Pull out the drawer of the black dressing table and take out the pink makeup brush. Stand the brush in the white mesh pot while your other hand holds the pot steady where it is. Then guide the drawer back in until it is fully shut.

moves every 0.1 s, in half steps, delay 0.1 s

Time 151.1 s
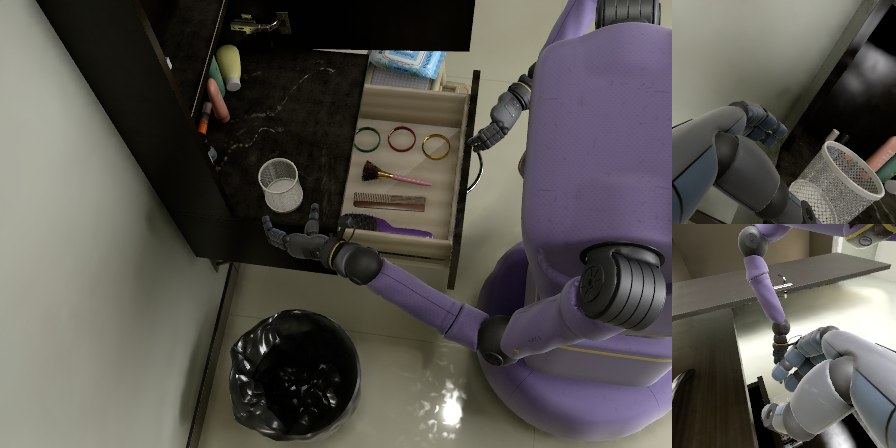C565 R545880474421557478480440422024t517520605i526560607m507560607e621824549 L449867424470534589595500532083t517511604i526408607m507408607e549862355

R434484504532502504500e507540479
R439496507529502498500e520562461
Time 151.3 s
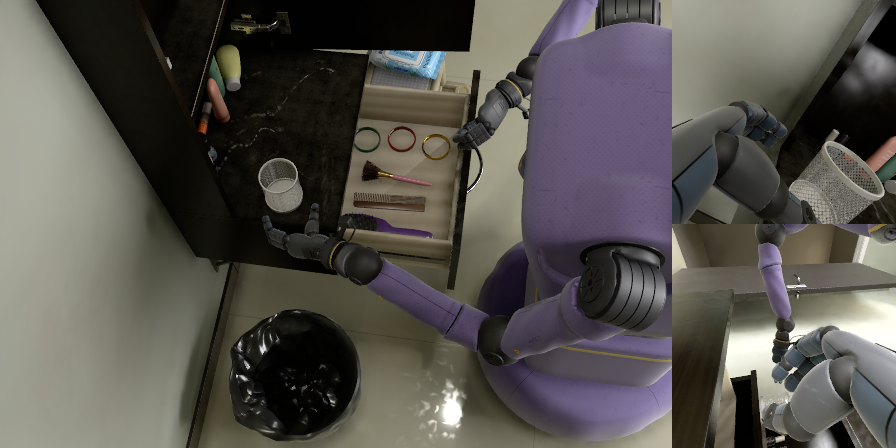C565 R537877474417555486482451415024t517520605i526560607m507560607e622827548 L449867424470534589595500532083t517511604i526408607m507408607e549862355

R440514510525498489500e517580445
R439542519521494470500e488582443
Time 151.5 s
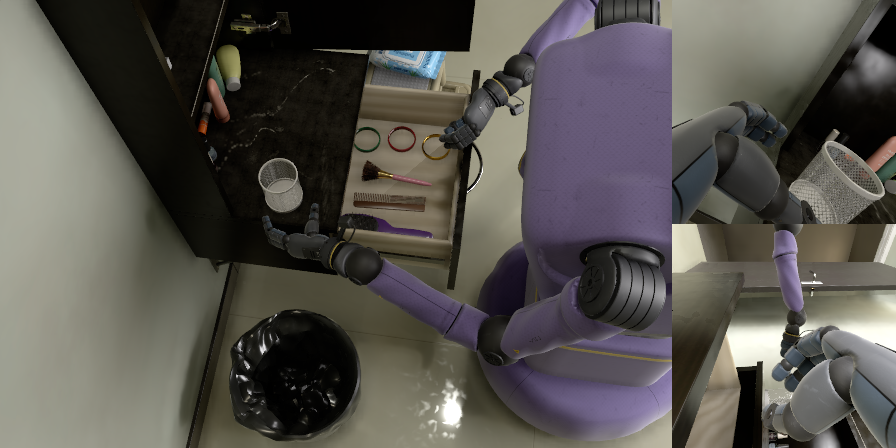C565 R530877475418557491481460410024t517520605i526560607m507560607e624833544 L449867424470534589595500532083t517511604i526408607m507408607e549862355

R435562526521494459500e444566460
R433572527522492453500
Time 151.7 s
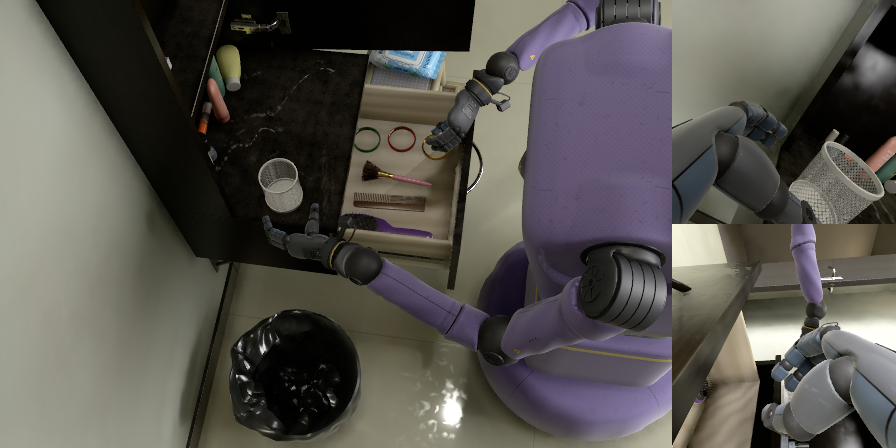C565 R523883477426567494479469407024t517520605i526560607m507560607e623842538 L449867424470534589595500532083t517511604i526408607m507408607e549862355

R432576528521492450500
R435570526518492451500
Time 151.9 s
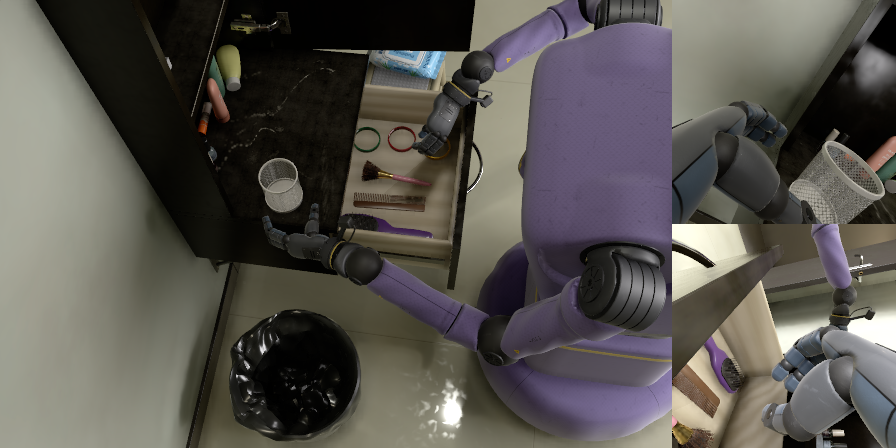C565 R515892481440580499477481404024t517520605i526560607m507560607e614847535 L449867424470534589595500532083t517511604i526408607m507408607e549862355

R444560522517492457500
R460542514513494468500
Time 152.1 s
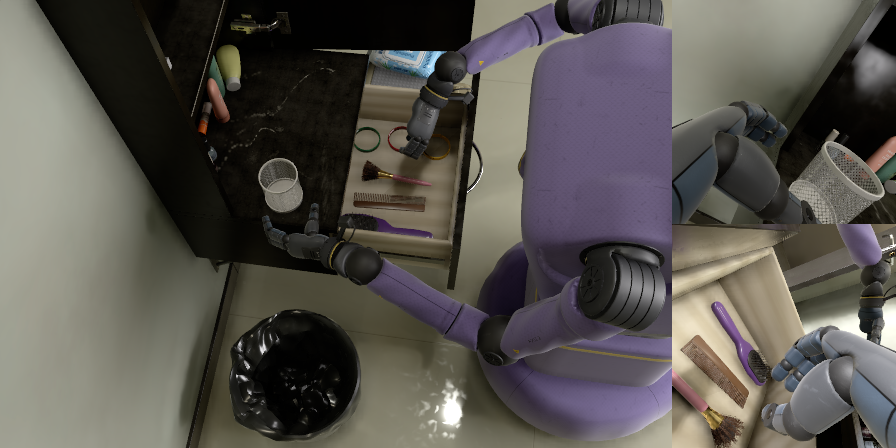C565 R509900484455589503478492403024t517520605i526560607m507560607e602850532 L449867424470534589595500532083t517511604i526408607m507408607e549862355

R477526508509496480500
R492510502 L503496499
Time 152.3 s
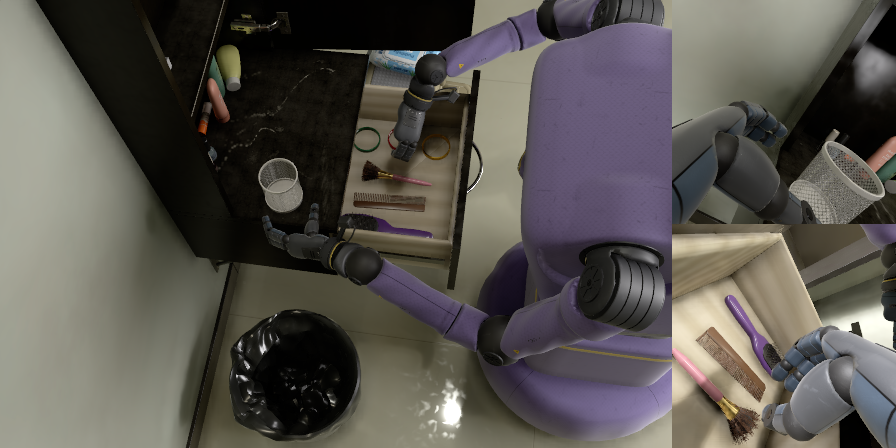C565 R505904486464593506479498402024t517520605i526560607m507560607e593851529 L449867424470534589595500532083t517511604i526408607m507408607e549862355

hold
hold
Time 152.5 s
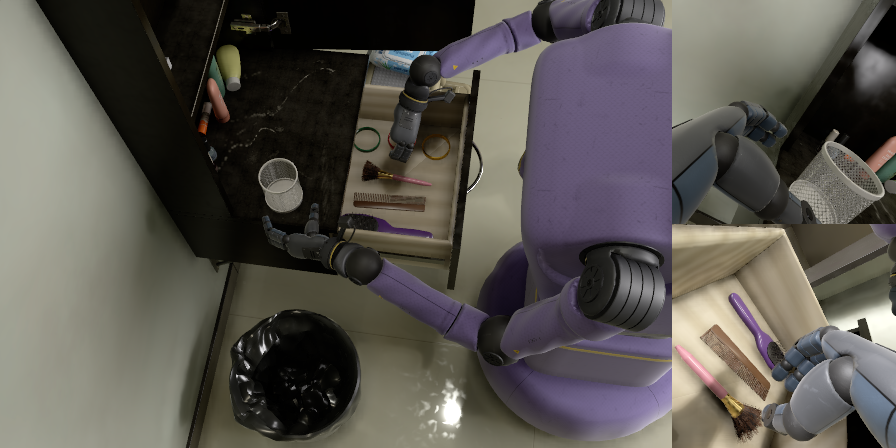C565 R504905486466594507479500402024t517520605i526560607m507560607e590851528 L449867424470534589595500532083t517511604i526408607m507408607e549862355

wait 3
R503498499
hold
hold
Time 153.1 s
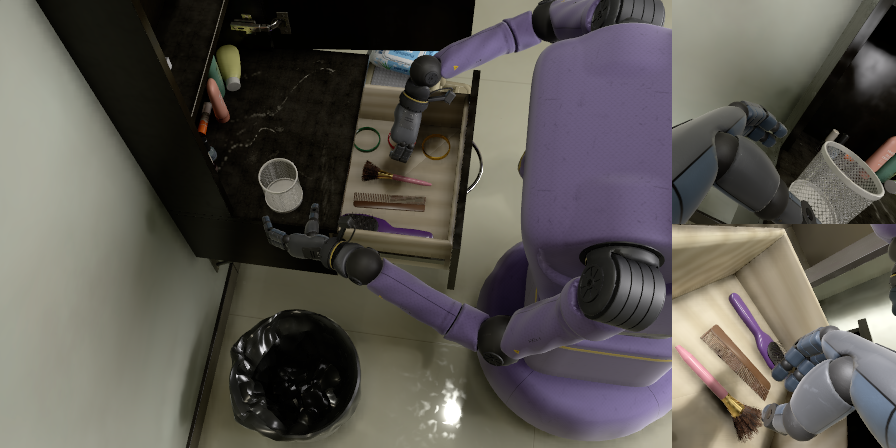C565 R504905486466594507479500402024t517520605i526560607m507560607e590851528 L449867424470534589595500532083t517511604i526408607m507408607e549862355

R497516496t500496500i500504500m500504500
R495536493
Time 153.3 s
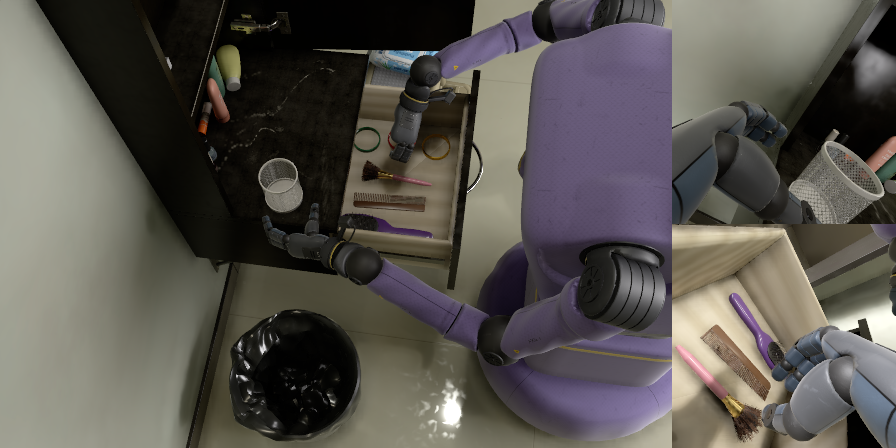C565 R504907486466594507479500402026t517519605i526561607m507561607e590852527 L449867424470534589595500532083t517511604i526408607m507408607e549862355

R491552491501502498500t500497500i500503500m500503500
R490562490
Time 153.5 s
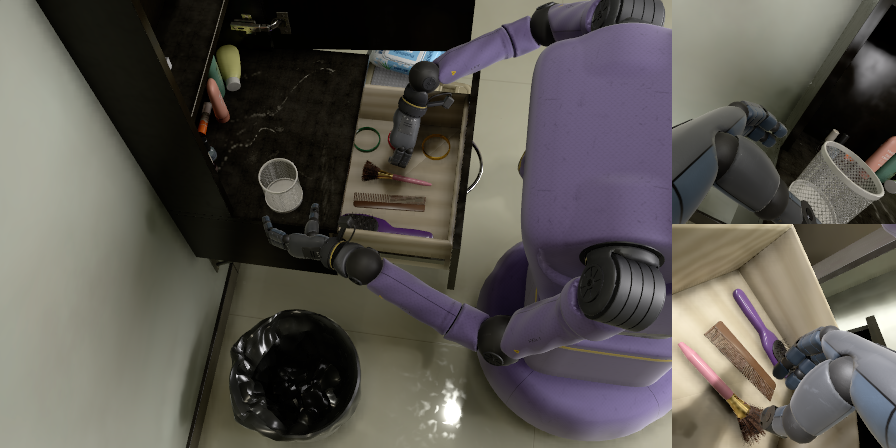C565 R503911485466594507479500402031t516517605i526563607m507563607e589853526 L449867424470534589595500532083t517511604i526408607m507408607e549862355

R488566489
R487560490
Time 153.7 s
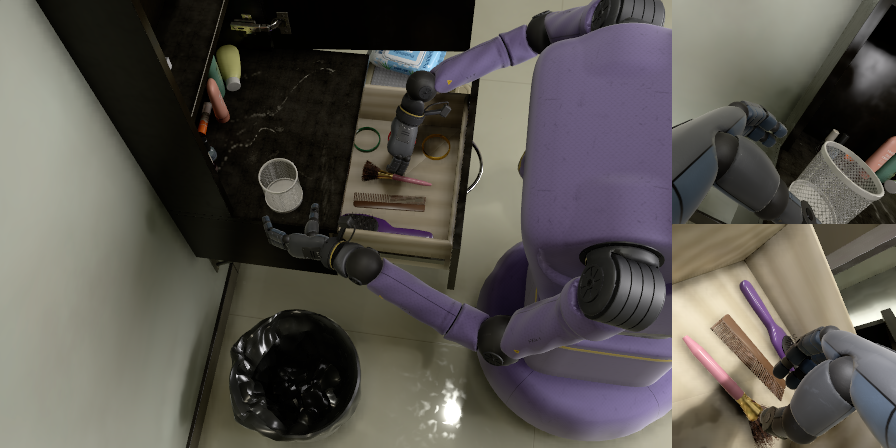C565 R501921484467594508479500402031t516517605i526564607m507564607e586856520 L449867424470534589595500532083t517511604i526408607m507408607e549862355

R490548494500502500500
R492536498
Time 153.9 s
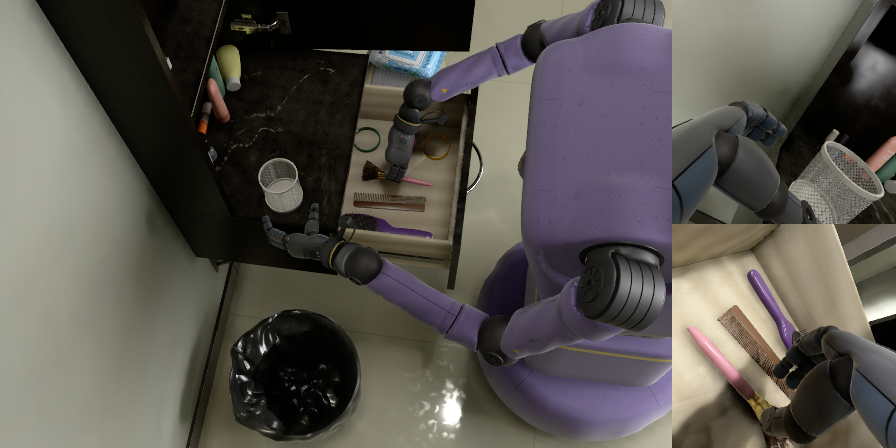C565 R500925484467594508478500402031t516517605i526564607m507564607e584857518 L449867424470534589595500532083t517511604i526408607m507408607e549862355

R494532499
R491528500
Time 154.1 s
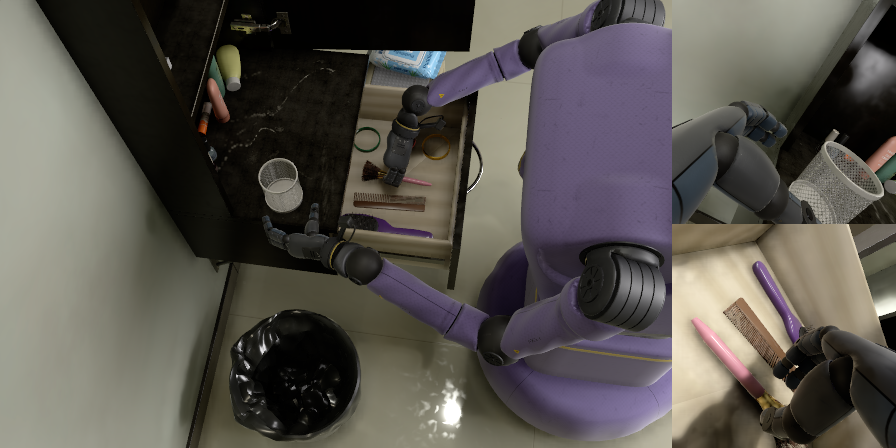C565 R499929484467594508478500403031t516517605i526564607m507564607e583858515 L449867424470534589595500532083t517511604i526408607m507408607e549862355

R491526500
R493522501
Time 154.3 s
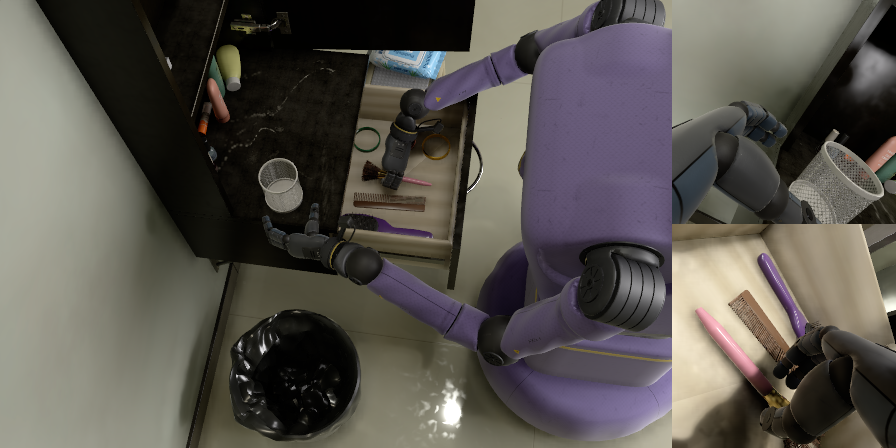C565 R498933484467594508478500403031t516517605i526564607m507564607e580859512 L449867424470534589595500532083t517511604i526408607m507408607e549862355

R497510501
hold
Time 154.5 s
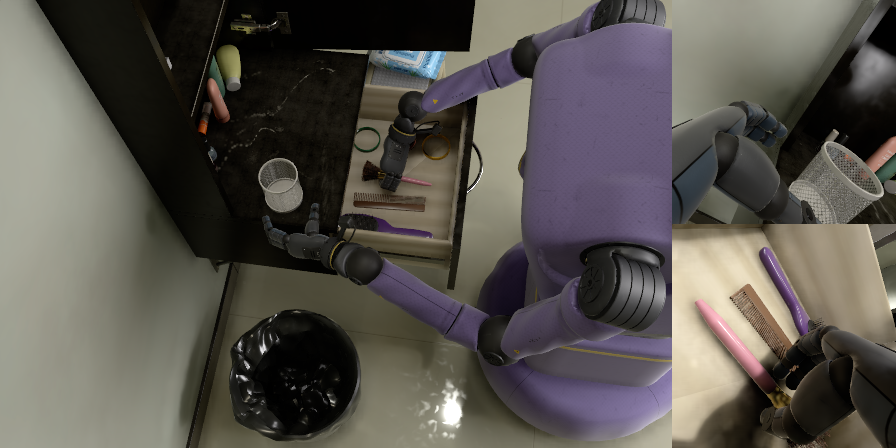C565 R497934483467594507478499403030t516517605i526563606m507563606e579859510 L449867424470534589595500532083t517511604i526408607m507408607e549862355

hold
Ri500502501
Rt500505501i500497501m500496501
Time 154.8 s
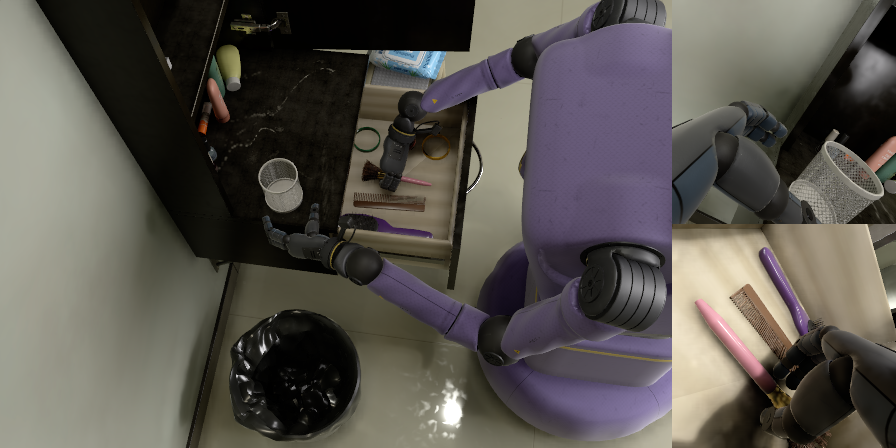C565 R497934483467594507478499403030t516517605i526563606m507563606e578859510 L449867424470534589595500532083t517511604i526408607m507408607e549862355

Rt500505500i500496500
Rt500505500
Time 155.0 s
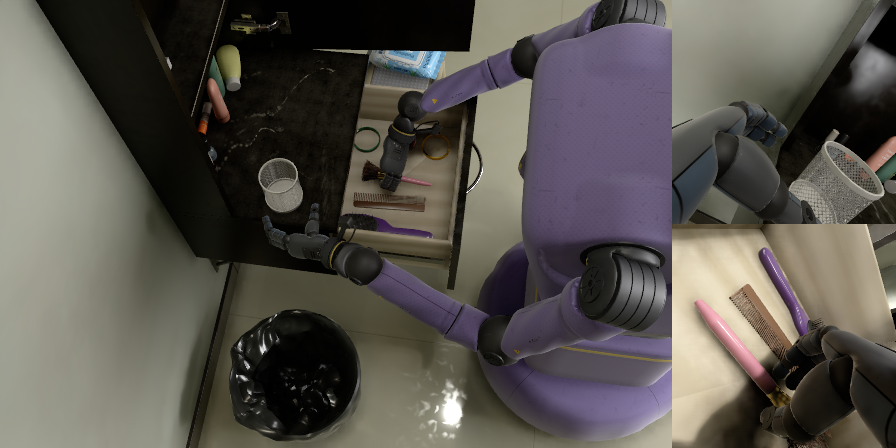C565 R497934483467594506478499403028t516518606i526562606m507562606e578859510 L449867424470534589595500532083t517511604i526408607m507408607e549862355

Rt500505500i500495500m500495500
Rt500504500
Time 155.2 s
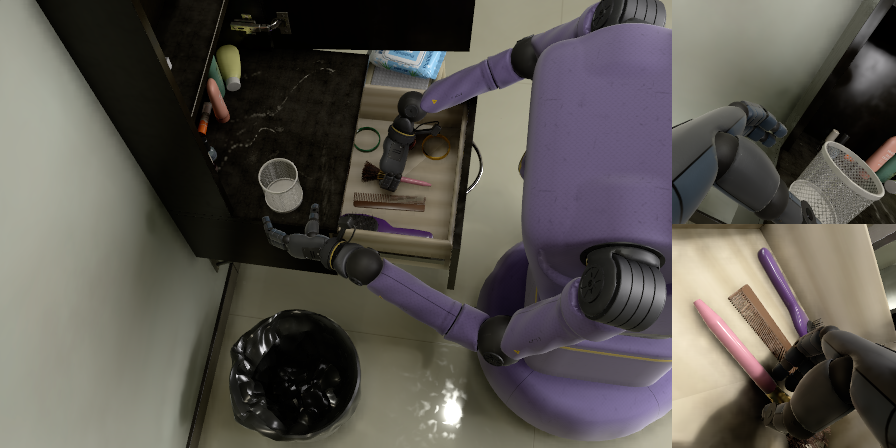C565 R497934483467594506478499403023t517521606i526560606m507560606e578859510 L449867424470534589595500532083t517511604i526408607m507408607e549862355

Rt500504500i500495500m500495500
Rt500504500i500495500m500495500
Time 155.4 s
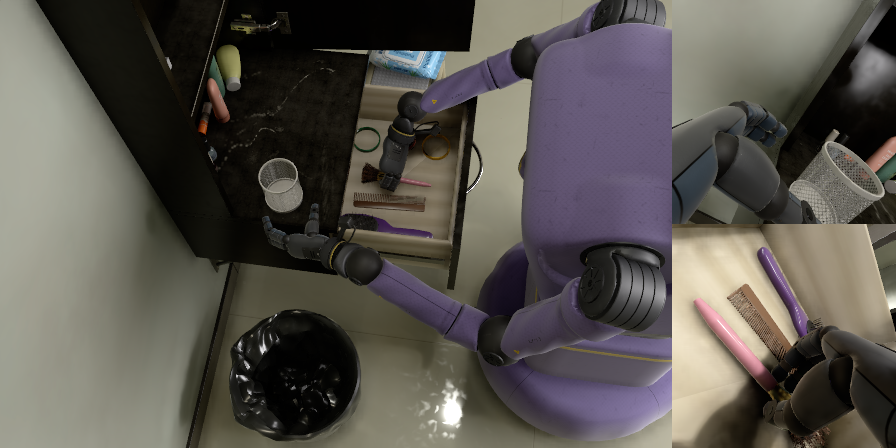C565 R497934483467594506478499403018t517524606i526558606m507558606e578859510 L449867424470534589595500532083t517511604i526408607m507408607e549862355

Rt500504500i500495500m500495500
Rt500499500i500495500m500501500
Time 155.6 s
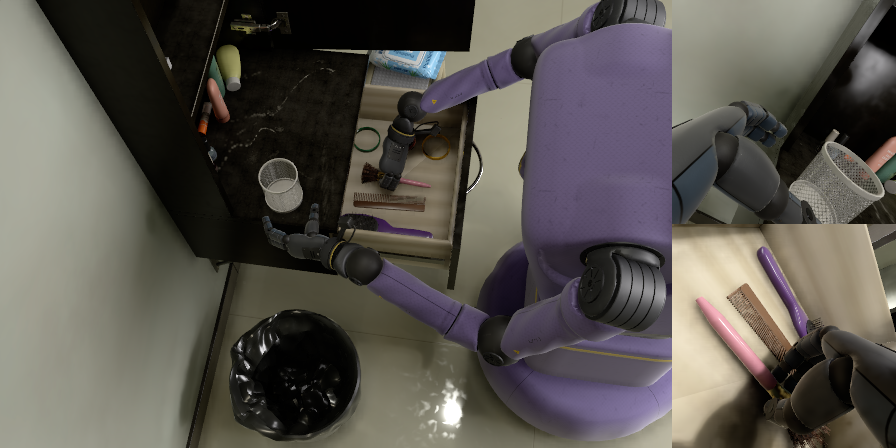C565 R496934483467594506478499403016t517525606i526557607m507557607e578859510 L449867424470534589595500532083t517511604i526408607m507408607e549862355

Rt500499500i500495500m500501500
hold
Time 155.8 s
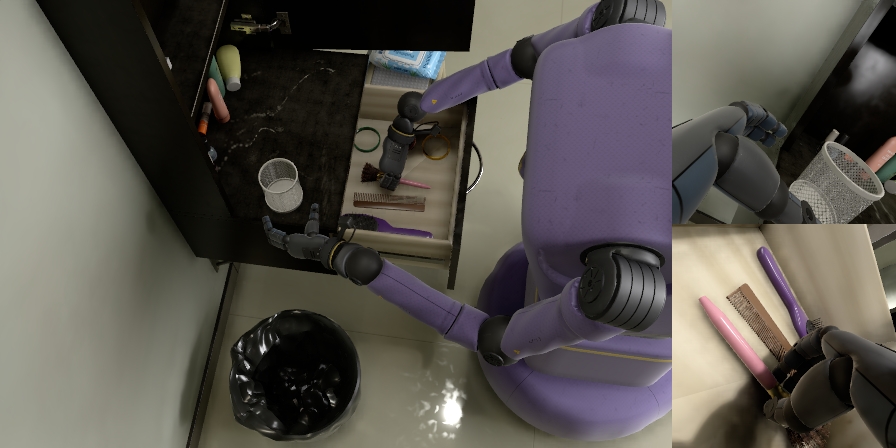C565 R496934483467594506478499403016t517524606i526556607m507556607e578859510 L449867424470534589595500532083t517511604i526408607m507408607e549862355

hold
Rt500505499i500497499m500498499
Rt501511497i500493498m500496499
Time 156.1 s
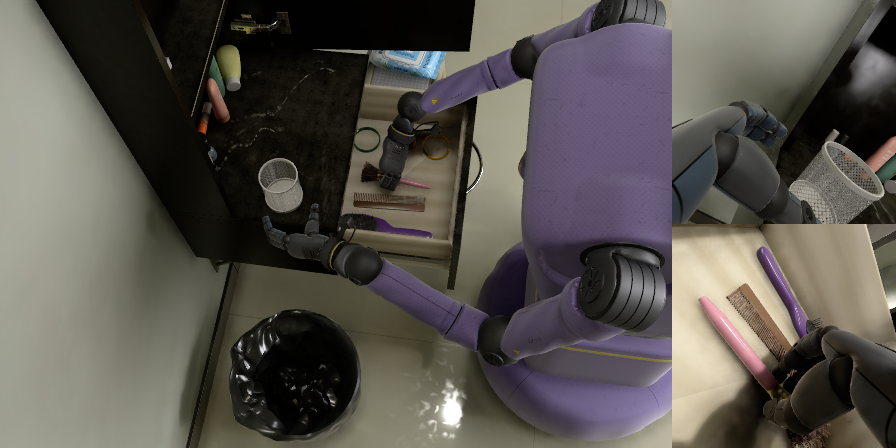C565 R496934483467594506478499403016t517524606i526556607m507556607e578859510 L449867424470534589595500532083t517511604i526408607m507408607e549862355

Rt501517495i500489496m500494498
Rt501516495i500488496m500493498
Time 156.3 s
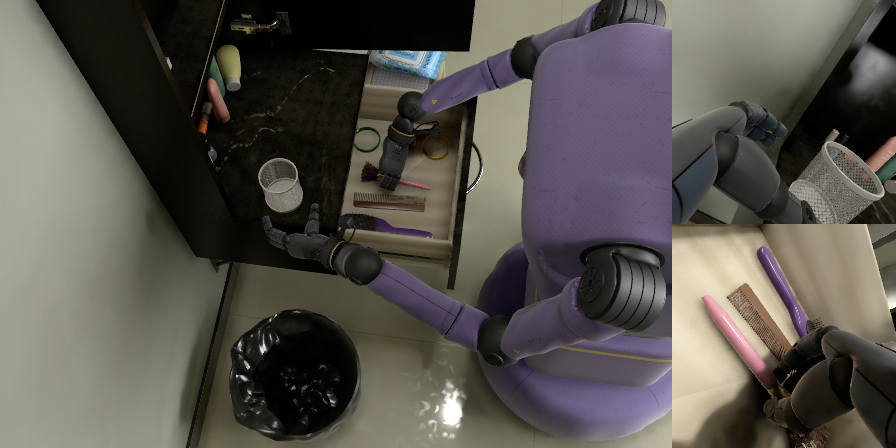C565 R496934483467594507477499403014t517526606i526556606m507556606e578859510 L449867424470534589595500532083t517511604i526408607m507408607e549862355

hold
Ri500489496
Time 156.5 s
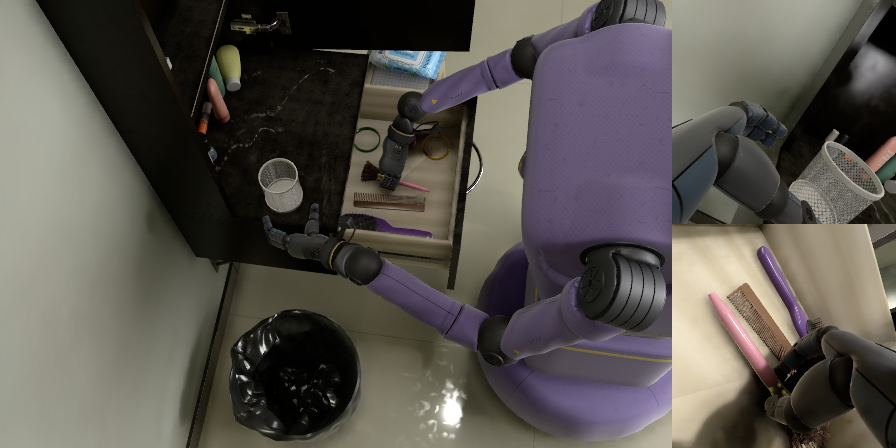C565 R496934483467594507477499403012t517528605i526555606m507555606e578859510 L449867424470534589595500532083t517511604i526408607m507408607e549862355

R506504506t500514495
R508486507
R510464503
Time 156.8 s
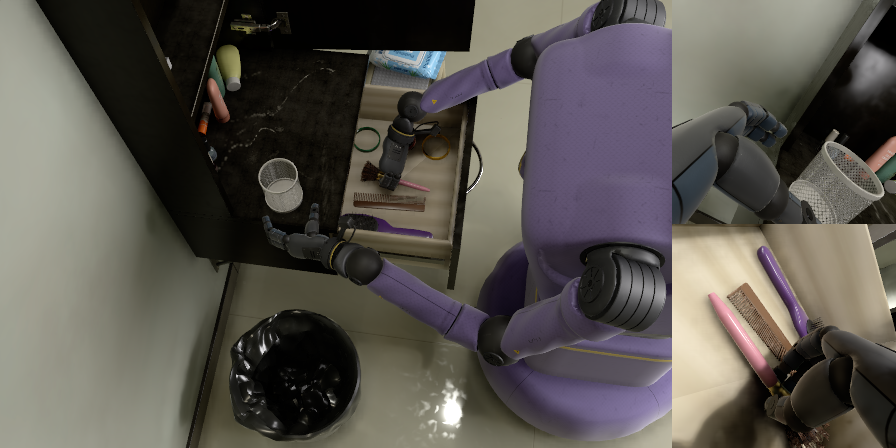C565 R496934483467594507477499403012t517528605i526555606m507555606e578859510 L449867424470534589595500532083t517511604i526408607m507408607e549862355

R510440499t500511496i500490496m500495498
R514426496t500509497i500492497
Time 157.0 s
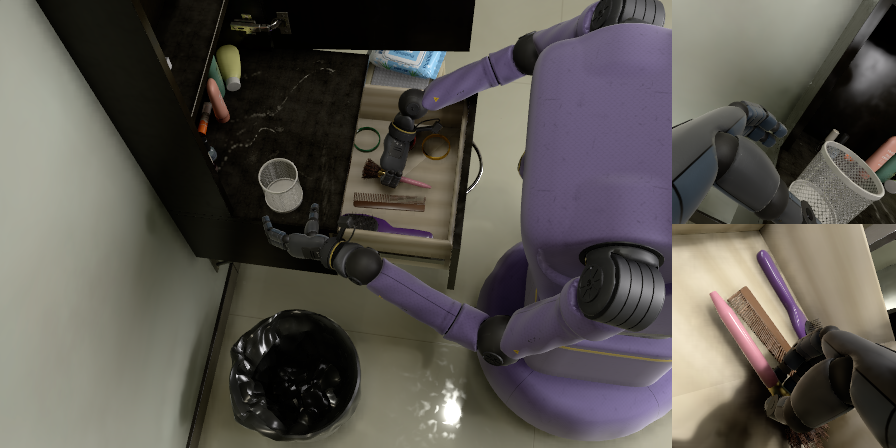C565 R497931484467594508478500403012t517528605i526555606m507555606e580858513 L449867424470534589595500532083t517511604i526408607m507408607e549862355

R521410496
R524396495m500496499
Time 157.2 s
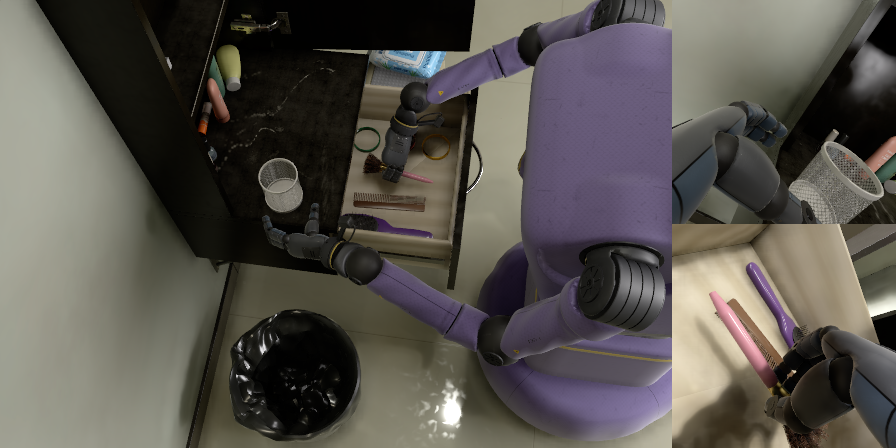C565 R499923484467594508478500403012t517527605i526555606m507555606e583857517 L449867424470534589595500532083t517511604i526408607m507408607e549862355

R520388497t500511497
R512390495499500502500t500513496i500491496m500495498
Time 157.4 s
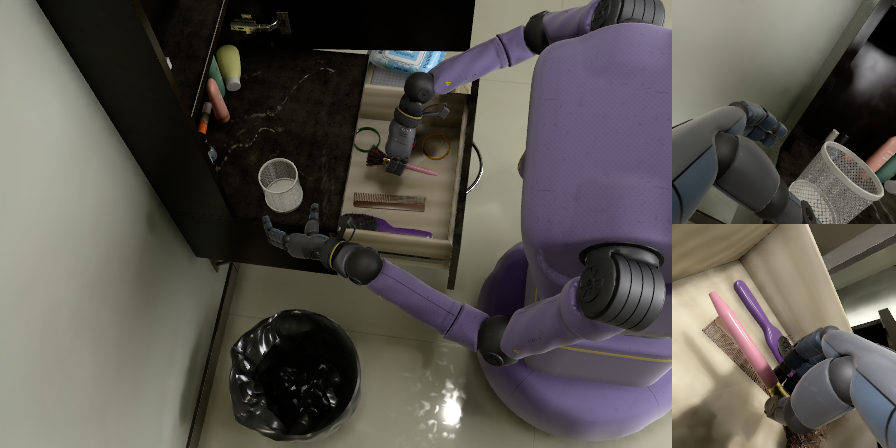C565 R502912483467594508478500403012t517527605i526555606m507555606e587854523 L449867424470534589595500532083t517511604i526408607m507408607e549862355

R499392490497496510500t500514495i500490496
R485392482496492523500t500515495i500489496m500494498
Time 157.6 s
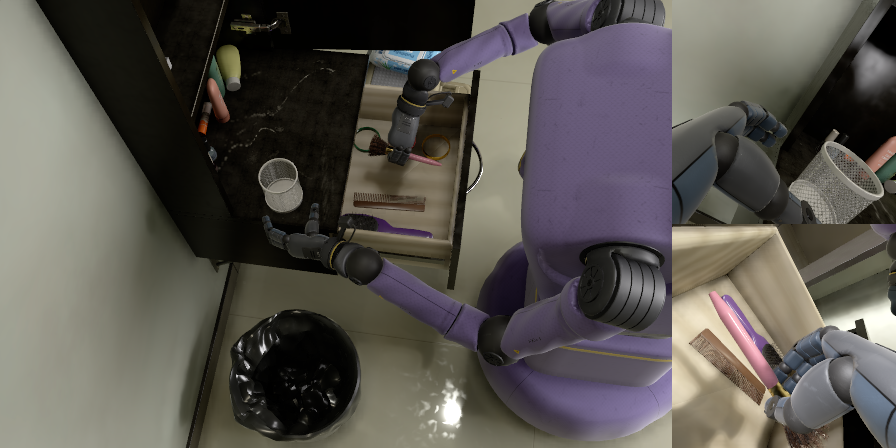C565 R503901482467594508478500403012t517527605i526555606m507555606e588851528 L449867424470534589595500532083t517511604i526408607m507408607e549862355

R472404468496486541500
R457412458495482554500t500512497i500491497m500495499
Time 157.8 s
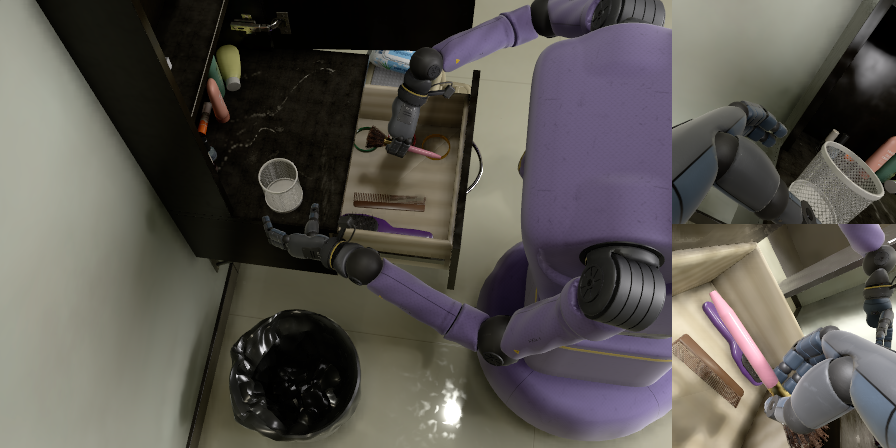C565 R502889481459591506481497402012t517527605i526554606m507555606e588849530 L449867424470534589595500532083t517511604i526408607m507408607e549862355

R451420452493480558500t499510497i500493497m500496499
R446422454495480559500 L502498501
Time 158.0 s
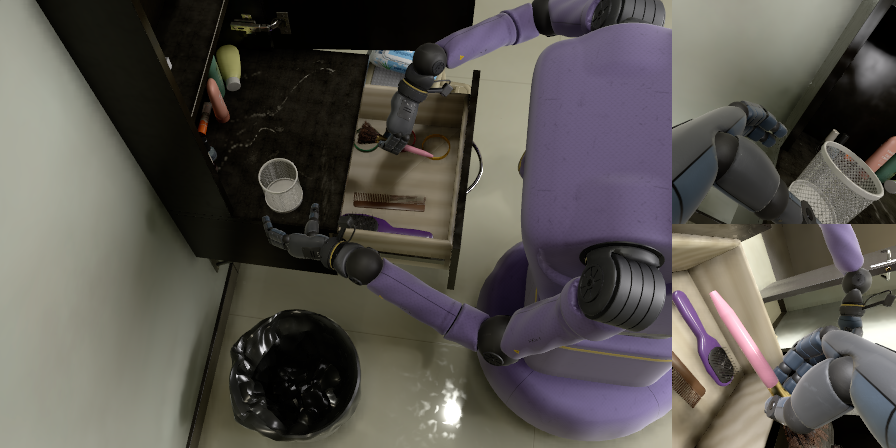C565 R495877474437578499491491401012t517527605i526554606m507554606e588850529 L449867424470534589595500532083t517511604i526408607m507408607e549862355

R439428457498480556500t499511497i500492497 L497504514
R435428457500480553500t499510497i500493497 L491508529
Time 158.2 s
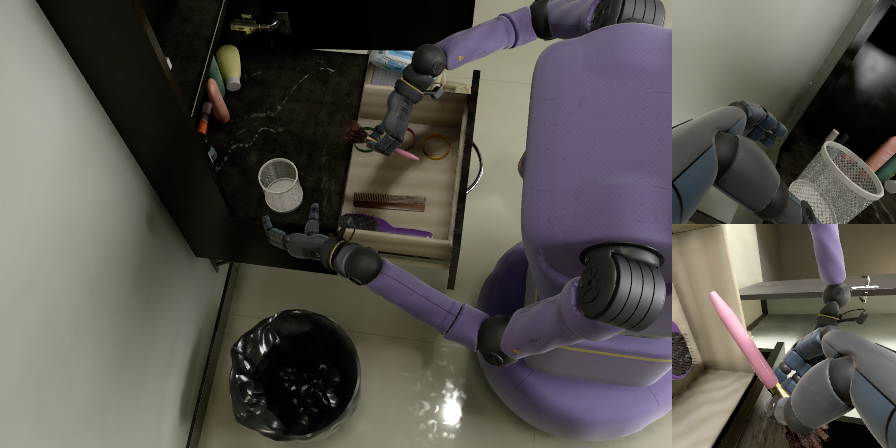C565 R490871471426567494498489401012t517527605i526554606m507555606e587850528 L449867424470534589595500532083t517511604i526408607m507408607e549862356

R429432458503482548500 L488512542
R427434462505482544500 L487512543498500499500
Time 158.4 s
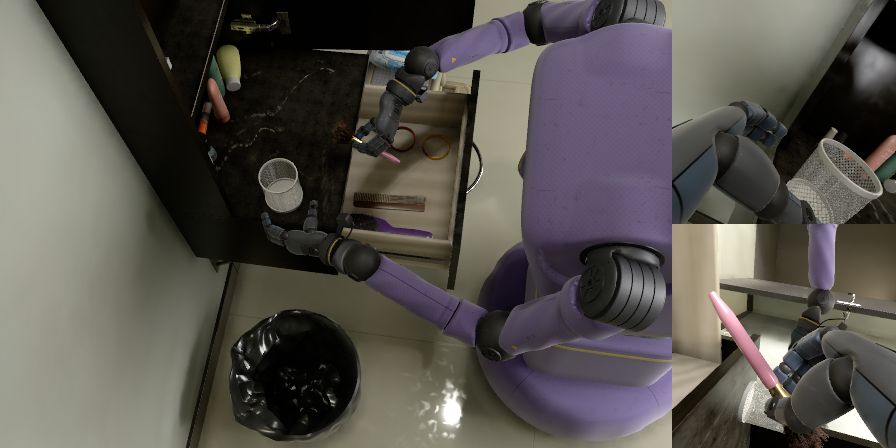C565 R481861465413547486510490401012t517527605i526554606m507555606e579851523 L448869429470534589595500532083t517511604i526408607m507408607e547861361

R426434461505484544500 L489508540
R426436461504488541500 L492502535e475480520
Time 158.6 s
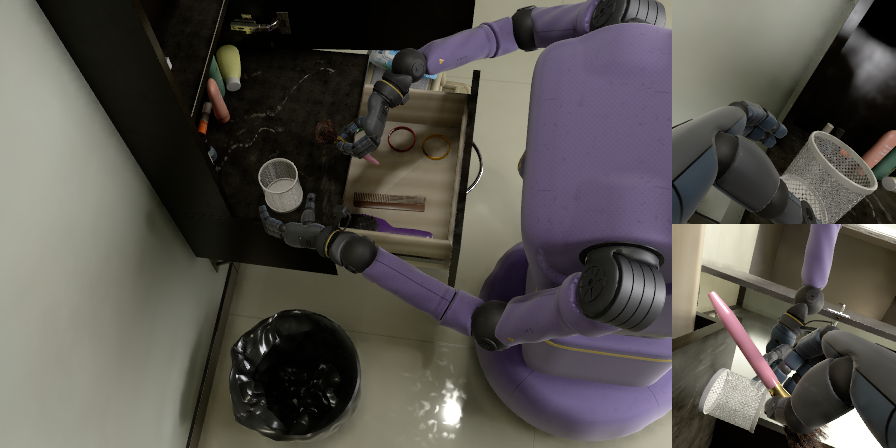C565 R474855462408536482516493402012t517527605i526554606m507555606e575850521 L446870432470534589595500532083t517511604i526408607m507408607e546860363

R423434462505494537500 L493500533e472478514
R425432463502500533500 L491498529e474478518
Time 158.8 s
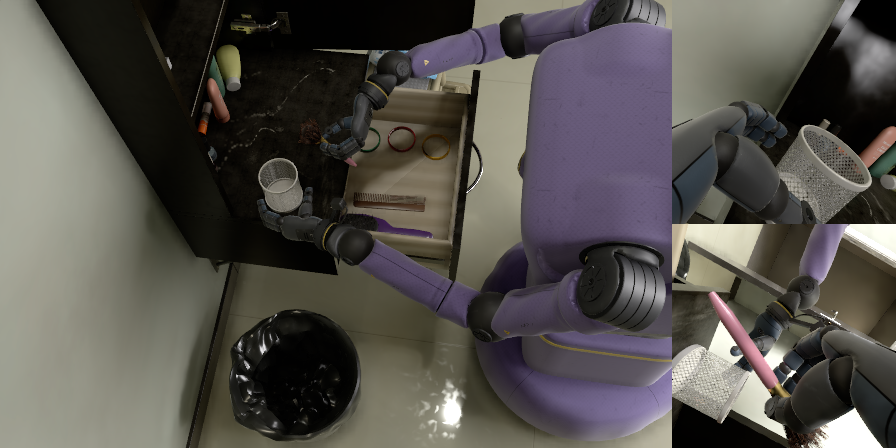C565 R466848457405521478522497402012t517527605i526554606m507555606e568850516 L445871437470535589595500532083t517511604i526408607m507408607e544858366

R425430463501506528500 L493496528
R425430465498512524500 L495496522
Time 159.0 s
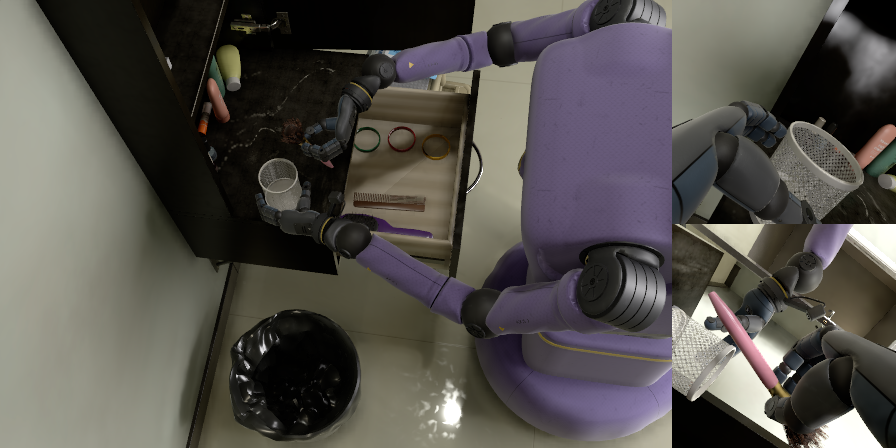C565 R457841454403509478523501403012t517527605i526554606m507555606e561848510 L444871440470535589595500532083t517511604i526408607m507408607e542856367

R430432466496516520500t500511497i500492497 L498496512
R435440469495516518500t500513496i500491496
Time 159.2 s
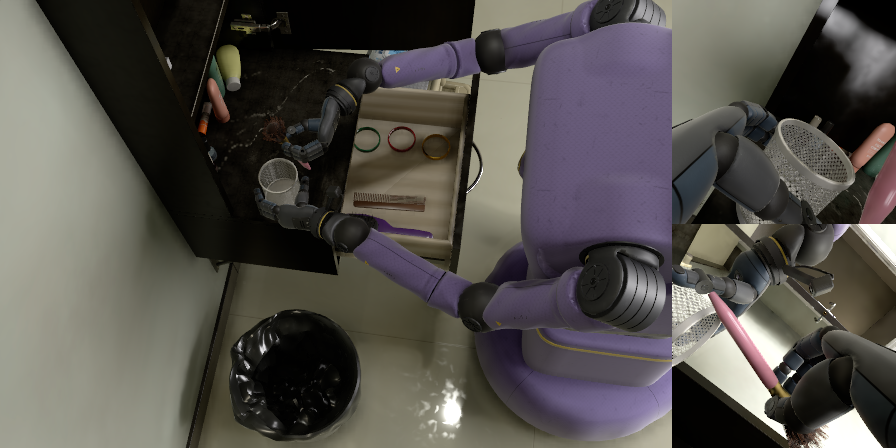C565 R446831449401498483517502401012t517527605i526554606m507554606e552844500 L443871443470535589595500532083t517511604i526408607m507408607e540855370

R454468476498512512500t500514495i500490496m500495498
R476498486499506506500t500515495
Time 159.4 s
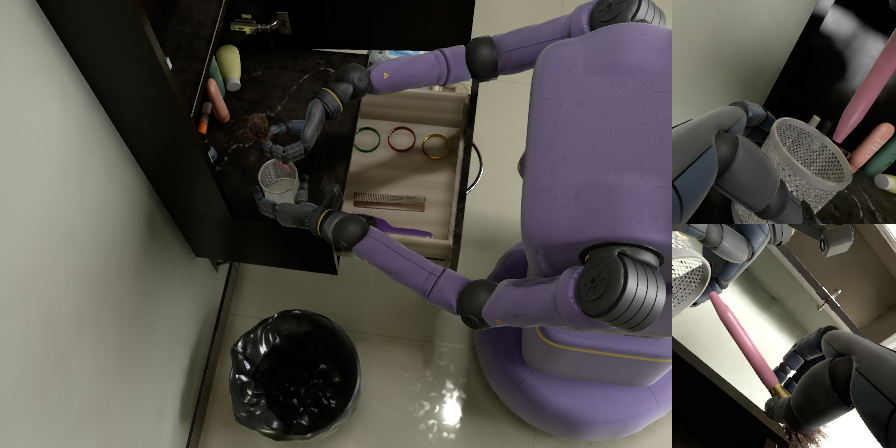C565 R439825446401492489511501401012t517527605i526554606m507554606e548842495 L443871443470535589595500532083t517511604i526408607m507408607e540855371

R493508496t500512496i500491496
R501502498499502502500t499510497i500493497m500496498
